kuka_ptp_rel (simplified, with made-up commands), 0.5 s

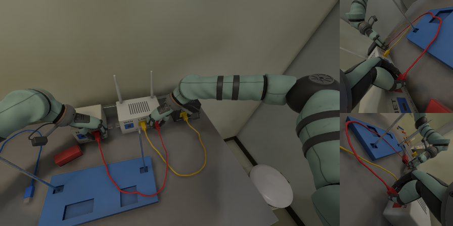R joints 94 64 -87 99 132 -46 -47, 541 -109 813, 15 5 -99, -8 100 4, 12, tips 12 28 104, 18 52 105, 3 52 105. L joints 71 55 -51 96 116 -74 -19, 544 107 812, 6 0 -100, -5 100 0, 11, tips 16 -27 105, 19 -51 106, 4 -51 105. Torso joints 143. Base. Camera 215 -27 1250, 63 -25 -73, -29 -96 8

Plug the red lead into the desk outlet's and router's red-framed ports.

R: PTP_REL {A1 0.07, A2 0.20, A3 -0.04, A4 0.34, A5 -0.17, A6 0.15, A7 0.13}
R: GRIP(0.0)
L: PTP_REL {A1 -0.20, A2 0.41, A3 -0.01, A4 1.17, A5 -0.41, A6 0.29, A7 0.70}
L: GRIP(0.0)
L: SET_thumb({thumb_x -1.1, thumb_y 0.0, thumb_z -0.2})
L: SET_index({index_x -0.6, index_y 0.9, index_z -0.1})
L: SET_middle({middle_x 0.6, middle_y -0.8, middle_z 1.1})
